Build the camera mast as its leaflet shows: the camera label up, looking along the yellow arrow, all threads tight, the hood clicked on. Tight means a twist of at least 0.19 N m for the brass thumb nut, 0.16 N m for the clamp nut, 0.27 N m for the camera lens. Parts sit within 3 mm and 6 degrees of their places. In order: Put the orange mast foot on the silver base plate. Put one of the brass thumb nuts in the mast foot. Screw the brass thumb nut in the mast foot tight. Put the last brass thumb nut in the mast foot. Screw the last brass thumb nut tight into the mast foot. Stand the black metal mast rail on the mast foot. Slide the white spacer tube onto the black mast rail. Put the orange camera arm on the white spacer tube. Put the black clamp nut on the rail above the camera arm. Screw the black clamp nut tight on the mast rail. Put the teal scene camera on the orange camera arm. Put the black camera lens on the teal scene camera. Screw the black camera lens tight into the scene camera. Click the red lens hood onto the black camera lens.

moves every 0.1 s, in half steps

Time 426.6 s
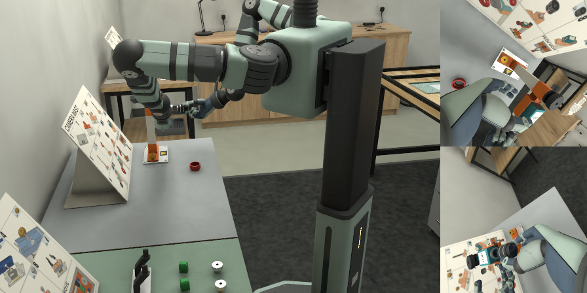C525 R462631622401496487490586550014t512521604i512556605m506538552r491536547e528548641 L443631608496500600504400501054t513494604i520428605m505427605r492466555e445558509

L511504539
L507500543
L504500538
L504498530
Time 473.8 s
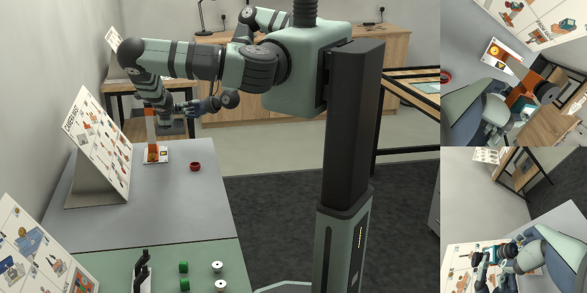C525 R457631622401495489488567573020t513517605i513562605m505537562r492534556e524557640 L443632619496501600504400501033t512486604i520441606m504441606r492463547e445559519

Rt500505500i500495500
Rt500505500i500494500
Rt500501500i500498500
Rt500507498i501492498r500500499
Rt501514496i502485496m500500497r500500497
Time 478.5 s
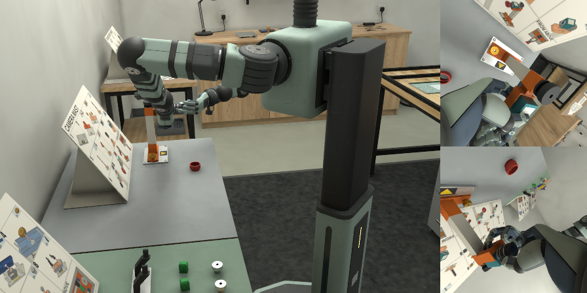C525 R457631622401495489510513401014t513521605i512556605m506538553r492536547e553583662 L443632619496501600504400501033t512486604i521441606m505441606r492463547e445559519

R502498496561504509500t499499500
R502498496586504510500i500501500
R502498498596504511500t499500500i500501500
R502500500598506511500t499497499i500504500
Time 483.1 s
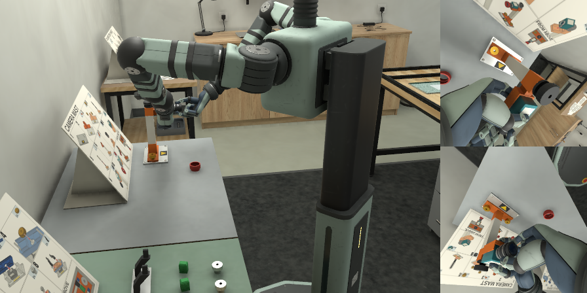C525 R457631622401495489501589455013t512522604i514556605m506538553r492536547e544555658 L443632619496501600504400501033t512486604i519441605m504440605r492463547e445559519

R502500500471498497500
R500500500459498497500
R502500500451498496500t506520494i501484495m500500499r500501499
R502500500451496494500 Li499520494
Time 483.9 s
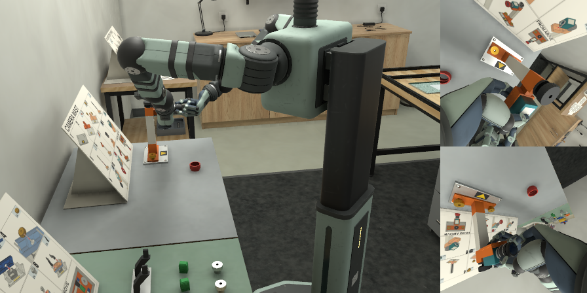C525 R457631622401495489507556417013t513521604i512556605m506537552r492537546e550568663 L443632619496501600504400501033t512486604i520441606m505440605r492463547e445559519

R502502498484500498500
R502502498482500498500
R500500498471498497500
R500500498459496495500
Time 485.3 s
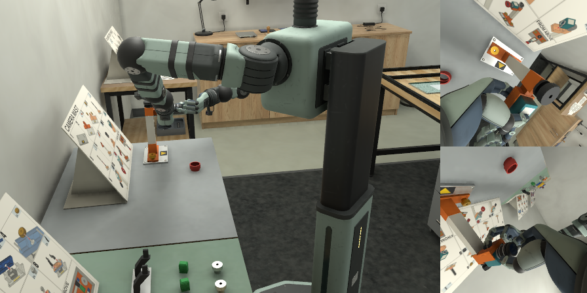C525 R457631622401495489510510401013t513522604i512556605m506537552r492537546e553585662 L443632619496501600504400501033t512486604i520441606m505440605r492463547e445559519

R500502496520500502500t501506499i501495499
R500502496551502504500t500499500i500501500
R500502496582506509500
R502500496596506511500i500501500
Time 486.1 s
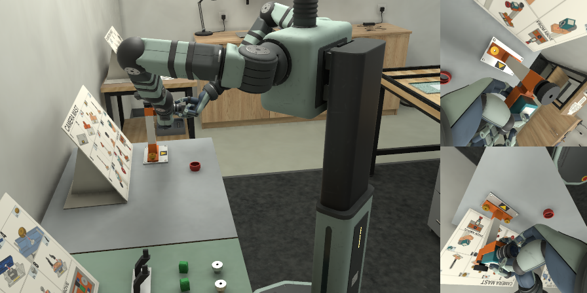C525 R456631622401495489499593463018t513518605i512560605m506537553r492536547e543555658 L443632619496501600504400501033t512486604i520441606m505441605r492463547e445559519

R502498500596506509500t499498500m500499507r500498506
R502498500596506509500m500500507r500498506
R502500500596506511500t500501500r500499504
R502500500596506511500m499500503r500500503
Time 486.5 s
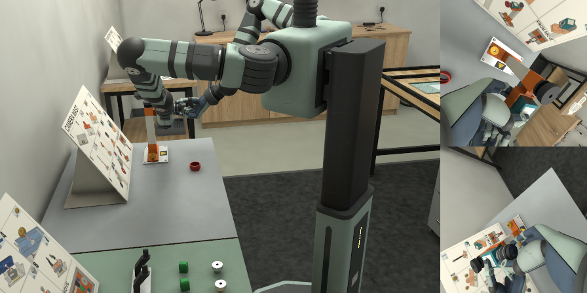C525 R457631623401496489492593535021t513516604i512562605m506536561r492534554e530548644 L443632619496501600504400501033t512486604i520441606m505441605r492463547e445559519

R502496498588506512500r500500502
R502496496553504508500 Lt504465488
R502498498519502504500
hold
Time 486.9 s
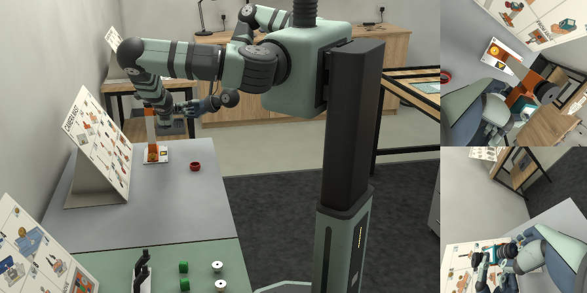C525 R456631622401495488488570571020t513516604i512562605m505536562r492534555e524555639 L443632619496500600504400501033t512486604i520441606m505441605r492463547e445559519

hold
hold
hold
hold
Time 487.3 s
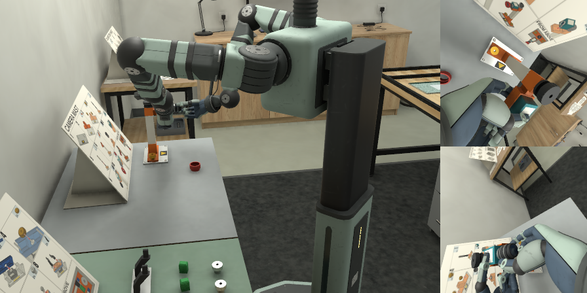C525 R456631622401495489489570571020t513516604i512562605m505536562r492534555e524555639 L443632619496501600504400501033t512486604i520441606m505441605r492463547e445559519

Ri500499500
Rt500504500i500496500
Rt500505500i500495500
Ri500495500
Rt500504500i500494500
Rt499499500i500494500
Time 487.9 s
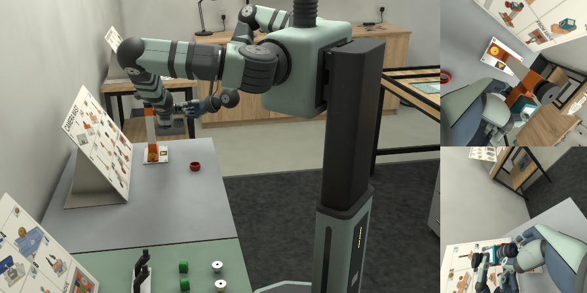C525 R456631622401495489489570571014t513520605i512558606m505536562r492534555e524555639 L443632619496501600504400501033t512486604i520441606m505441605r492463547e445559519

Rt500505499i501494499
Rt501513497i502488496m500500498r500500498
Rt502520494i503483494m501500497 Lm500517493
R504500498488500499500r500500497
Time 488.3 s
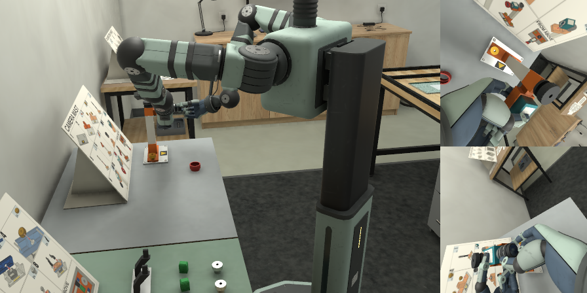C525 R456631622401495489489571570013t513521604i513556605m505536560r492534554e524555639 L443632619496501600504400501033t512486604i520441606m505441605r492463547e445559519

R504500498468500498500t502520494i503482494m500500497
R506500499455498495500i502482494m500500497r500500498
R506500499451498494500r500500498
R504498500451498494500
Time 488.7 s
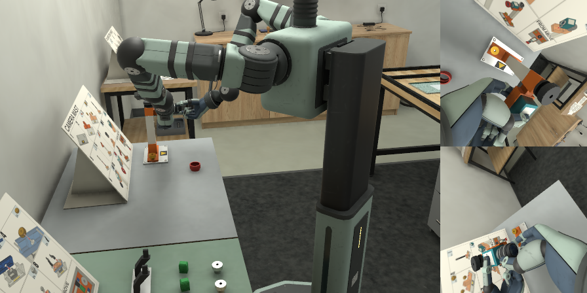C525 R456631622401495490491590542012t513521604i513556605m506536557r492534551e527549641 L443632618496501600504400501033t512486604i520441606m505441605r492463547e445559519

R504498500453496495500m500500497r500500498
R504498500453496495500
R504498500451496496500r500500498
R504498500451496496500
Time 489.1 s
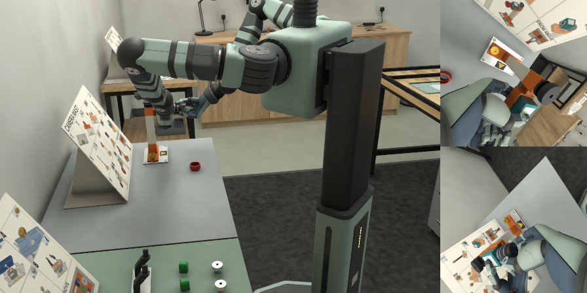C525 R456631622401495490494600507012t513521604i512556605m506536554r492534549e534548648 L443632619496501600504400501033t512486604i520441606m505441605r492463547e445559519

R504498500453496495500m500501499r500501498
R504500500453498493500e525514525
R504500500453498493500
R504498500461498497500
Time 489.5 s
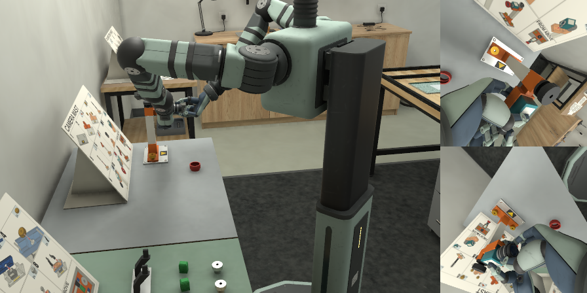C525 R456631622401496490499596473013t511521604i512556605m506537553r492535548e540551654 L443632619496501600504400501033t512486604i520441606m505441605r492463547e445559519

R504498500473498497500m500501499r500501499
R504500498482498498500
R502498498484498500500
R502498498484498500500t506519494
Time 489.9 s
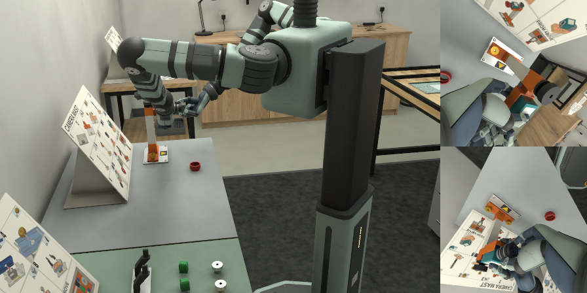C525 R456631622401495489500591459013t510521604i512556605m506538552r492536547e543554657 L443632619496501600504400501033t512486604i520441606m505441605r492463547e445559519

R504498500484498498500
R502498500502500500500 Lt504465488
hold
hold
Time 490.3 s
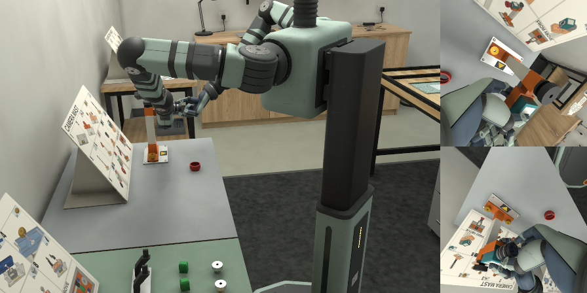C525 R456631622401496489500591459013t511521604i512556605m506538552r492536547e543554657 L443632619496501600504400501033t512486604i520441606m505441605r492463547e445559519

hold
hold
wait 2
Rt507519494i503483494
hold
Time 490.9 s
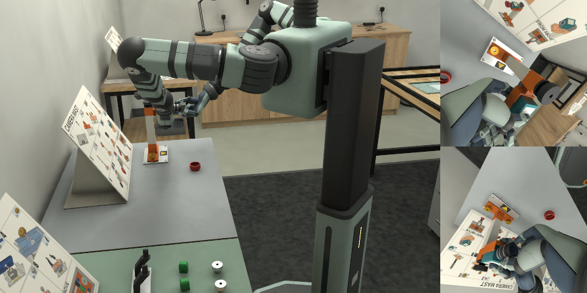C525 R456631622401496489500591459013t511521604i513556605m506538552r492536547e543554657 L443632619496501600504400501033t512486604i520441606m505441605r492463547e445559519

Rt505513497i502489497
Rt501503500i500497500
Rt499500500i499501500
Rt499500500
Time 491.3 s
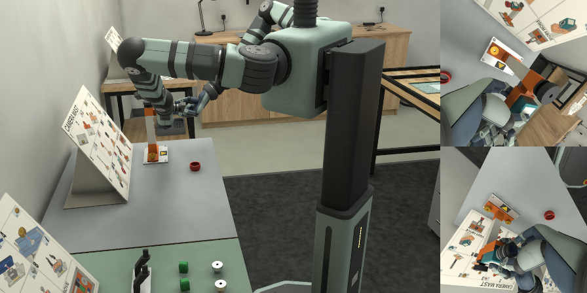C525 R456631622401496489500591459015t511520605i513557606m506538552r492536547e543554657 L443632619496501600504400501033t513486604i520441606m505441605r492463547e445559519

Rt500500499i500501500
Rt500499500i500501500
Rt500497500i500504500
Rt501494500i500507500m500499504r500499503
Rt502495500i500506500m500498506r500499504
Rt502497500m500499507r500499504
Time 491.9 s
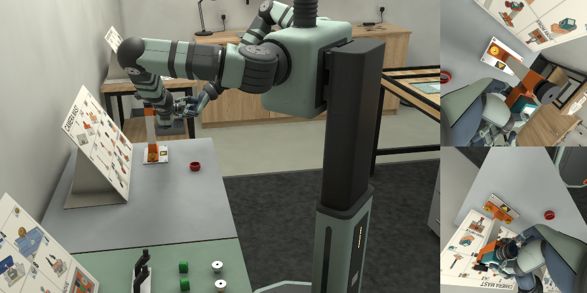C525 R456631622401496489500591458023t511515604i512563606m506537555r492535549e543554657 L443632619496501600504400501033t513486604i520441606m505441605r492463547e445559519

Rt501500500i500501500m500500506r500499505
Rr500499505
Rm500500503
hold
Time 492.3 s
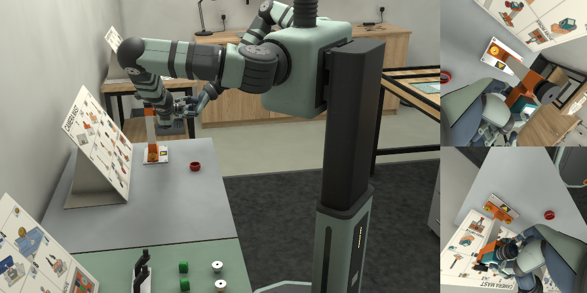C525 R456631622401496489500591458024t512514604i512564606m506537562r492534555e543554657 L443632619496501600504400501033t513486604i520441606m505441605r492463547e445559519

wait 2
R504498500
R508498499504500502500
R512500501508500503500
R514500502510500503500
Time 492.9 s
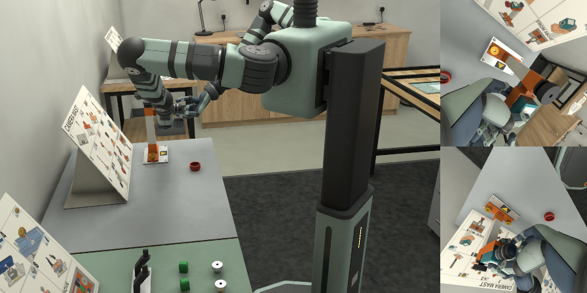C525 R457631622401495489500592461023t512515604i512564606m506537562r492534555e543554657 L443632619496501600504400501033t513486604i520441606m505441605r492463547e445559519

R516498502510500503500 Lt504465488
R516498500508500501500
R514500500508500501500
hold
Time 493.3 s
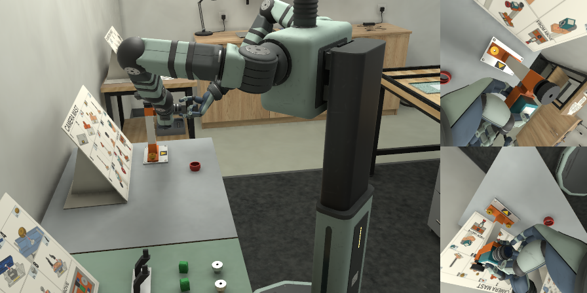C525 R460631623401495489499595468023t512515604i512564606m506537562r492534555e544553658 L443632619496501600504400501033t513486604i520441606m505441605r492463547e445559519

hold
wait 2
Rt500498501i501503501m500500503
Rt500491501i502511501m499503517
Rt500482500i504518500m498517534
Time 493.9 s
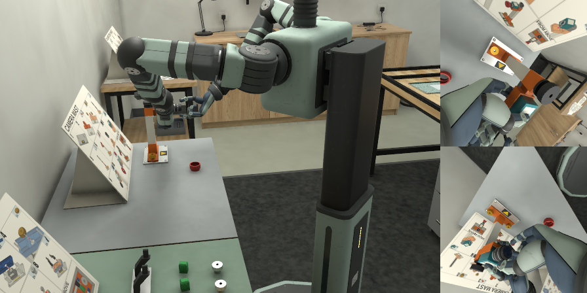C525 R460631623401495489498595468027t512512605i513568606m505536567r492534555e544553658 L443632619496501600504400501033t513486604i520441606m505441605r492463547e445559519

Rt501478498i505521498m499545538
Rt501482498i506515498m500546526
Rm502538510
Rt500496499m502519501
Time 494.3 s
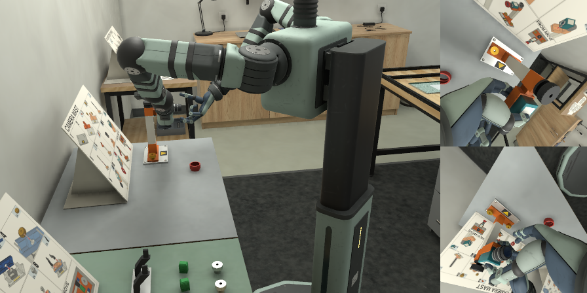C525 R460631623401495489498595468081t513490603i519588605m504582605r492534555e544553658 L443632619496501600504400501033t513486604i520441606m505441605r492463547e445559519

Rm501508500
hold
Rt500506502i500498501m500498500
Rt500510502i500494501m500494500
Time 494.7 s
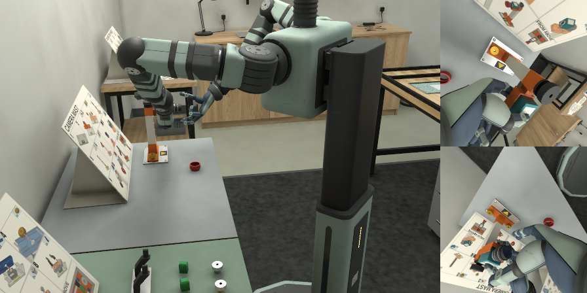C525 R460631623401495489499595468081t513490603i520588605m505589605r492534555e544553658 L443632619496501600504400501033t513486604i520441606m505441605r492463547e445559519

Rt500513501i500491501m500490500
Rt500512500i500490500m500489500
Rt500509499i500490499m500489500
Rt500509500i500490500m500489500
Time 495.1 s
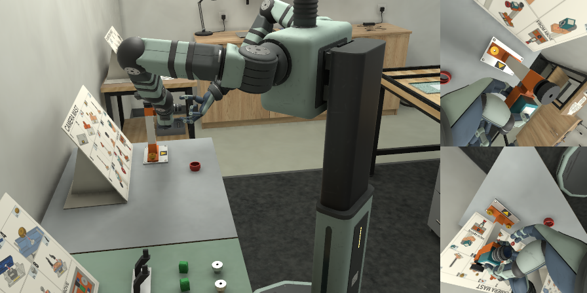C525 R460631623401495489499595468059t513505605i520576606m505577605r492534555e544553658 L443632619496501600504400501033t513486604i520441606m505441605r492463547e445559519

Rt500507500i500490500m500488500
Rt500507500i500495500m500493500
Ri500496500m500495500
Rt499500500i500499500m500499500
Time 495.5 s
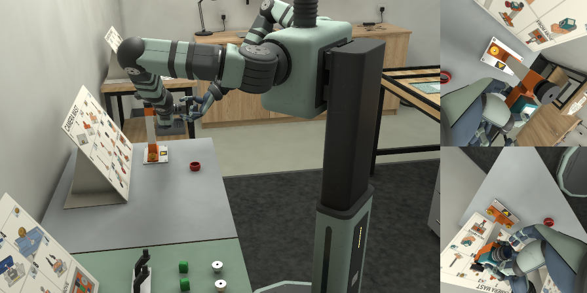C525 R460631623401495489498595468041t513513604i520567605m505566605r492534555e544553658 L443632619496501600504400501033t513486604i520441606m505441605r492463547e445559519

Rt500505499i500496499m500496499r500500499
Rt500501500i500498500m500498500r499500500
Rt500503500i500498500m500498500
Rt501510499i500495500m500495499r500500499
Rt500499500i500499500m500501500r500500501
Rt500498500i500501500m500501500
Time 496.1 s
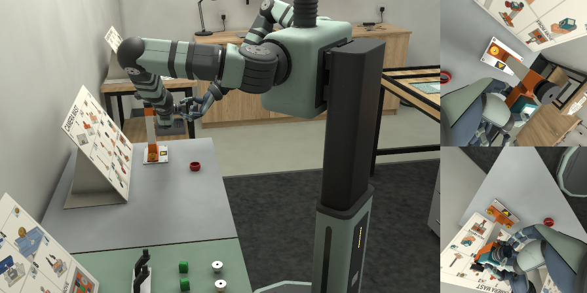C525 R460631623401495489498595468031t513518604i520562605m505562605r491534555e544553658 L443632619496501600504400501033t513486604i520441606m505441605r492463547e445559519

Rr500500501
hold
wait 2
R502498498
R496496498
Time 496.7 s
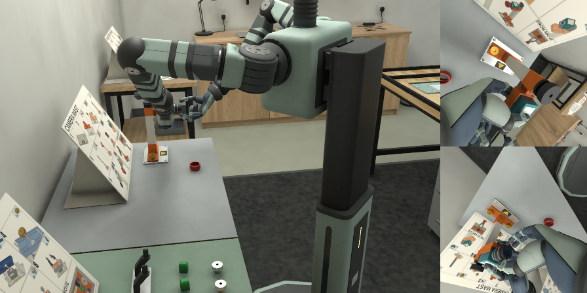C525 R460631623401495489499595468037t513515604i520564605m505564605r491534556e544553658 L443632619496501600504400501033t513486604i520441606m505441605r492463547e445559519

R490496497500502500500
R488496497
R490498497
R492498497
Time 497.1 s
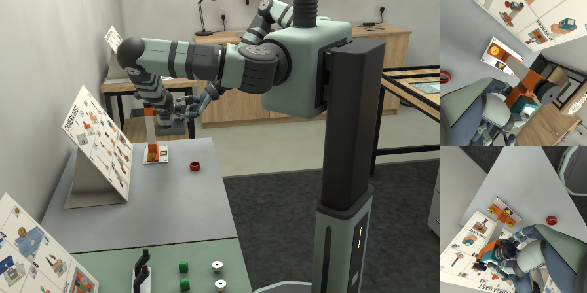C525 R457631622401495490498595468037t513515604i520564605m505564605r491534556e542553657 L443632619496501600504400501033t513486604i520441606m505441605r492463547e445559519

R494498499
R496498498
R498498498
hold
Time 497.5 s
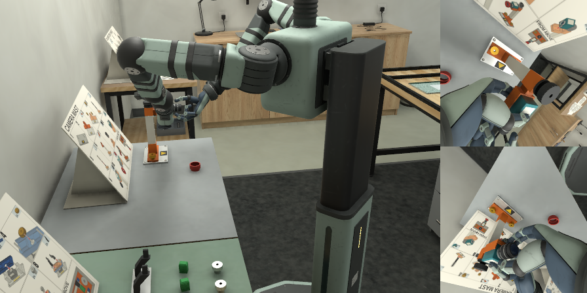C525 R456631622401495490498595468037t513515604i520564605m505564605r491534556e541553656 L443632619496501600504400501033t513486604i520441606m505441605r492463547e445559519

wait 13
Rt500503500i500497500m500498500
Rt500505500i500495500m500495500
Rt500505500
Rt500504500i500495500m500495500 Li498519493
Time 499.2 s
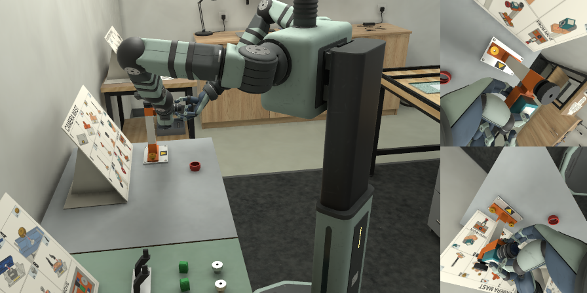C525 R456631622401495490498595468028t513519604i520560605m505560605r491534556e541553656 L443632619496501600504400501033t513486604i520441606m505441605r492463547e445559519

Rt500504500i500495500m500495500
Ri500495500m500495500
Rt500501500i500499500m500495500 Li497519494
Rt500505499i500497499m500498499
Rt502525491i498488496m499490495r500500498
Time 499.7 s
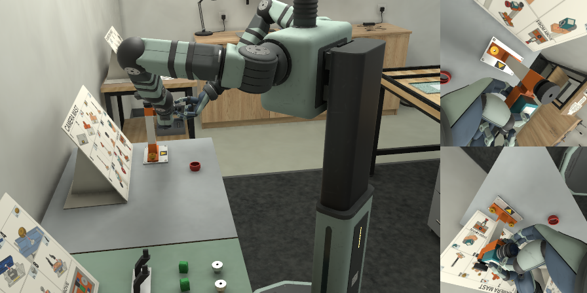C525 R456631622401495490498595468022t513521604i520556605m505555605r491534555e541553656 L443632619496501600504400501033t513486604i521441605m505441605r492463547e445559519

Rt504537483i497481493m499484492
R502500500t504535484r500500497
R500500500500498500500i498481493m500483492
R500500500498498500500r500500498
R502500500490498499500t506538480i498479492m500481491r500500498
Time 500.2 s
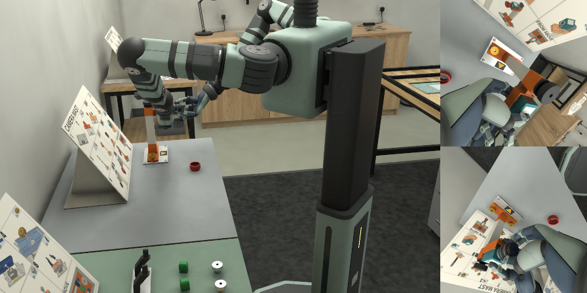C525 R456631622401495489499595468020t512523604i521555605m506555605r491534552e541553656 L443632619496501600504400501033t513486604i521441605m505441605r492463547e445559519

R502500500480500498500t506542476i496477491m499479490r500500498
R500500500477500497500t507545471i495476489m497477487r500500498
R500500502477500497500r500500498
R502500500478498499500i495476489m502479488r500501498
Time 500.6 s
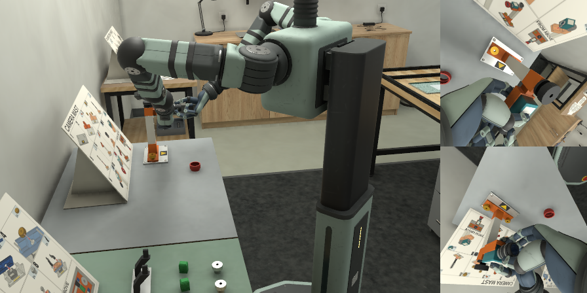C525 R456631622401495489501588453018t509524604i521555605m503554605r491534550e544556658 L443632619496501600504400501033t513486604i521441605m505441605r492463547e445559519

R502500500478498499500t511544472r500501498
R500500500478500499500
R500500500480500498500 L502498498
Rt513543472i491477489r500501499
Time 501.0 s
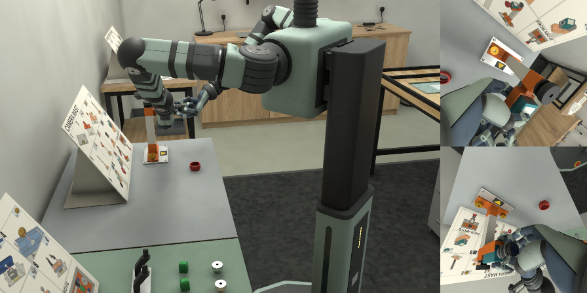C525 R456631622401495489503580439016t508525603i525553605m503554605r491535548e546559660 L443632619496501600504400501033t513486604i521441605m505441605r492463547e445559519

hold
hold
R502502498498500500500t515543472i492475488m501478487r500501499
R502502498490500499500
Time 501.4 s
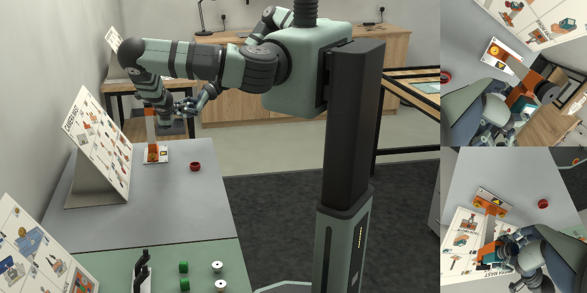C525 R456631622401495489503578438017t507525603i524554605m503554605r491536547e546560660 L443632619496501600504400501033t513486604i521441605m505441605r492463547e445559519

R500500500482500498500
R500500500478500499500
R502500500478498499500t516543471
R502500500486498500500
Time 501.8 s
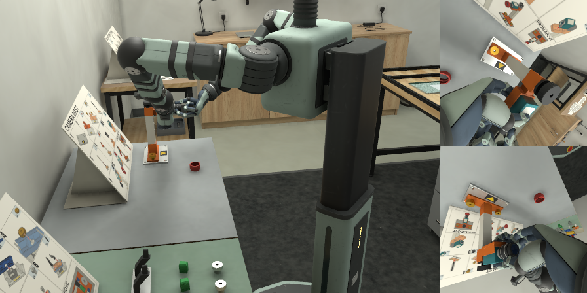C525 R456631622401495488505569428017t507525603i521555605m503554605r491536547e548564661 L443632619496501600504400501033t513486604i521441605m505441605r492463547e445559519

R502500498494500499500
R500500498t518543471i496473487
hold
hold
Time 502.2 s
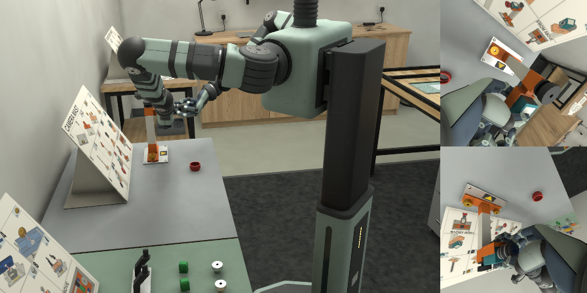C525 R456631622401495488505567426018t507524603i520555605m503554605r491536547e548564662 L443632619496501600504400501033t513486604i521441605m505441605r492463547e445559519

R502500498490500499500
R502502498480500498500t518544470
R500502498476500499500
R500500500478498499500
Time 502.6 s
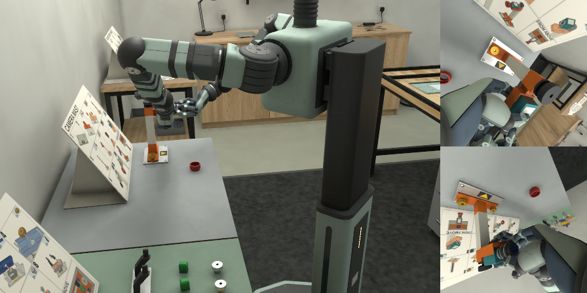C525 R456630622401494489506559419017t509524603i519555605m504552604r491536547e549567662 L443632619496501600504400501033t513486604i521441605m506440605r492463547e445559519

R502504502486500498500m500482489
R500504500
Rt516544469m500484491
hold
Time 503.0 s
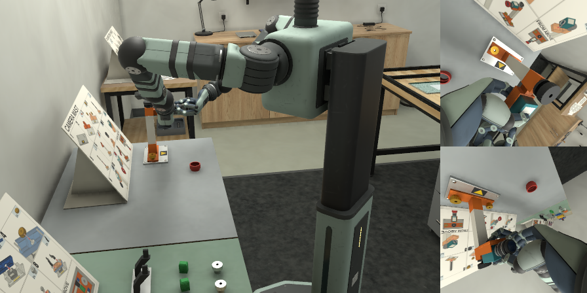C525 R456629622401493489506554416010t514526603i517556605m505542599r491536547e549569663 L444632619496501600504400501033t513486604i521440606m506440605r492463547e445559520

Rt512542471i499471486m500498500
R498514504496500496500i499469484m501507505
R498514502487500495500i499468484m501508506
R498516502481500494500t506539474i498473488m500497498
